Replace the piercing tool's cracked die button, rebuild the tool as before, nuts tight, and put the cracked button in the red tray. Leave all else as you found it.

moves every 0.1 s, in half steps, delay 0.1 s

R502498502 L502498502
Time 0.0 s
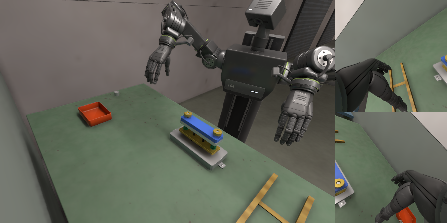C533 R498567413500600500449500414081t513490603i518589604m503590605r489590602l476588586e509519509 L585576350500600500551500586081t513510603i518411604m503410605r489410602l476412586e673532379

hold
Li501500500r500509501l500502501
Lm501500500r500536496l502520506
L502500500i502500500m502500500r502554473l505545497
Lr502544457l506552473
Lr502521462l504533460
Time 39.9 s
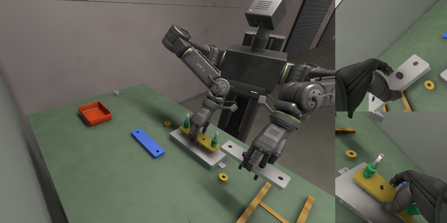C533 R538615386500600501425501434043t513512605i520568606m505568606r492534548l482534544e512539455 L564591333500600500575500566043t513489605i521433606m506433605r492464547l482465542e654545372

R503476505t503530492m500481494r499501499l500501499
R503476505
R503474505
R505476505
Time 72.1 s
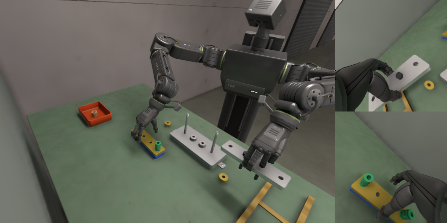C533 R487618386500600501424501435076t513495605i520583605m505584605r492534555l482533550e497551474 L564591333500600500575500566043t512489605i520433605m506433605r492464547l482465542e654545372

hold
hold
hold
R502512502t500501500i500497500m500497500
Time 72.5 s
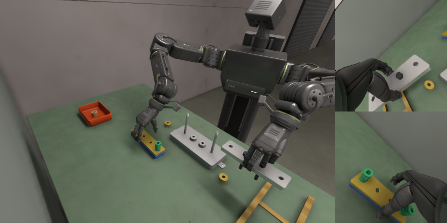C533 R487619387500600501424501435076t513495605i520583605m505584605r492534555l482533550e496551475 L564591333500600500575500566043t512489605i520433605m506433605r492464547l482465542e654545372

R502526502t500507500i500492500m500492500
R502532502t500511500i500488500m500488500
R502528502t500510499i500489500m500488500
R501516504t500509499i500489500m500488500
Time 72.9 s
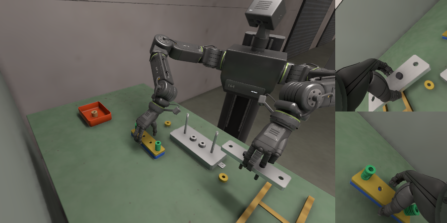C533 R487623387500600501424501435058t513503605i520573605m505574605r492534555l482533550e496553474 L564591333500600500575500566043t512489605i520433605m506433605r492464547l482465542e654545372

Rt500510500i500488500m500488500
Rt500512500i500488500m500488500
Rt500505500i500498499m500498499
R504500503t501518498i499494499m500494498r500500498l500500498
Rt502530493i498488497m500488495
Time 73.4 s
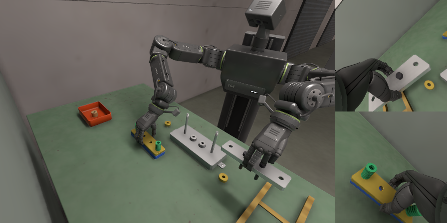C533 R486624387500600501424500435045t513508605i520566606m505566606r492534555l482533550e496554474 L564591333500600500575500566043t512489605i520433605m506433605r492464547l482465542e654545372

Rt502533492i498485497m500485495r500500498l501500498
Rt503533491i499483497m499483495r500500498l501501498
Rr500500498
Rr500500498l500500498
Rr500500498l500500498
R502498502
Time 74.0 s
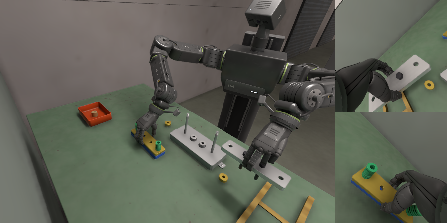C533 R487624387500600501424500435043t513510605i520566605m505566605r492534551l482534546e496554474 L564591333500600500575500566043t512489605i520433605m506433605r492464547l482465542e654545372

R502490502r500500498l500500498
R504476503
R510448502r500500498l500500498
R522416502e507462505
R544394502e511450504
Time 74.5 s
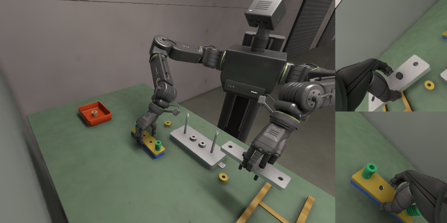C533 R487623387500600501424501435044t513510605i520566605m505566605r492534549l482534544e496553475 L564591333500600500575500566043t512489605i520433605m506433605r492464547l482465542e654545372

R566384504r499501499l500501499e516444499
R589392502e520448489
R602404500e524452482
R614420498500498500500e530454471
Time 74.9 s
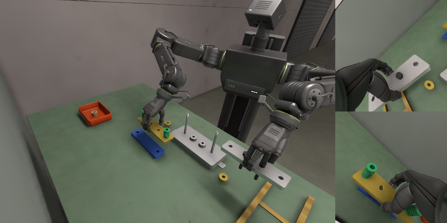C533 R496606387500600501424500435044t513510605i520566606m505566605r491535548l482534543e498545476 L564591333500600500575500566043t512489605i520433605m506433605r492464547l482465542e654545372

R620432499t502533491r500501499e539444464
R626444500e552432459
R628454501500498500500e565422455 Lt504465489
R626466500e569432454
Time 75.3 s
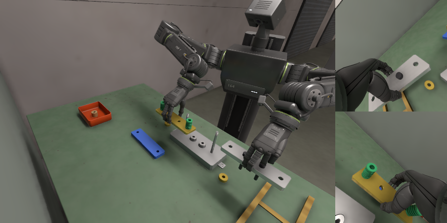C533 R515594386500600501424500435044t513510605i520566606m505566605r491536547l482535543e504535471 L564591333500600500575500566043t512489605i520433605m506433605r492464547l482465542e654545372

R616478501e573436454
R591498502e558458460
R562510503e541478467
R534512504e520496477
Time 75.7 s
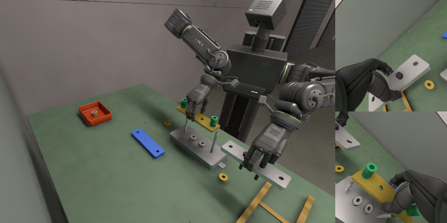C533 R534591385499600501425500434044t513510605i520566606m505566605r491536547l482535543e515524464 L564591333500600500575500566043t513489605i520433605m506433605r492464547l482465542e654545372

Re506504487
hold
hold
hold
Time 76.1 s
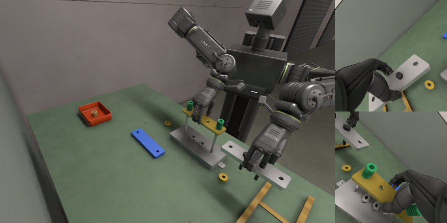C533 R538594385500600501425500434044t513510605i520566606m505566605r491536547l482535543e517523462 L564591333500600500575500566043t513489605i520433605m506433605r492464547l482465542e654545372

hold
R499494504498498500500
R497494506498496500500
R499498506
R499500506
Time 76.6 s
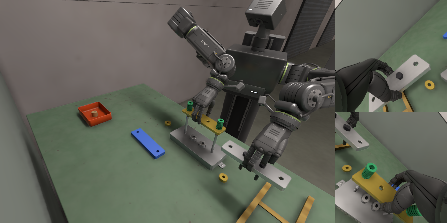C533 R538594385500600500425500433044t513510605i520566606m505566605r491536547l482535543e517524462 L564591333500600500575500566043t513489605i520433605m506433605r492464547l482465542e654545372

R501504504
R502506502
R502506502
R503506505
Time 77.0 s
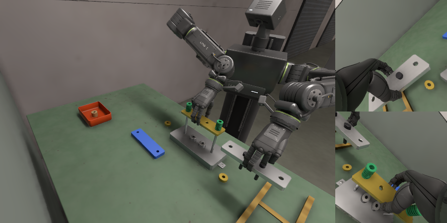C533 R538595386500600500426500433044t513510605i520566606m505566605r491536547l482535543e516524462 L564591333500600500575500566043t513489605i520433605m506433605r492464547l482465542e654545372

R503506505
R501506504
R501506504
R501506504
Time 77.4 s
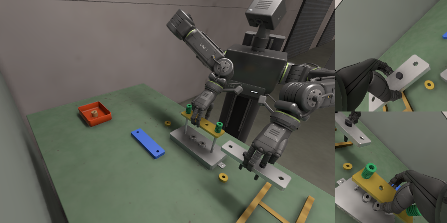C533 R538598385500600500426500433044t513510605i520566606m505566605r491536547l482535543e516525461 L564591333500600500575500566043t513489605i520433605m506433605r492464547l482465542e654545372

hold
Rt501533491i498482496m501484495
hold
hold
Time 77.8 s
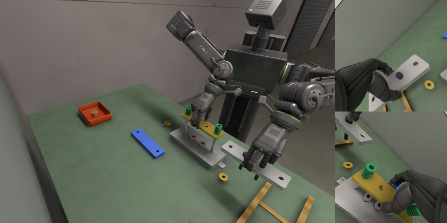C533 R538599385500600500426500433044t513510605i520566605m505566605r491536547l482535543e516526461 L564591333500600500575500566043t513489605i520433605m506433605r492464547l482465542e654545372

R501496504
R503500507498500498500e500502498
R505504507e501502496
R505504507e501504496
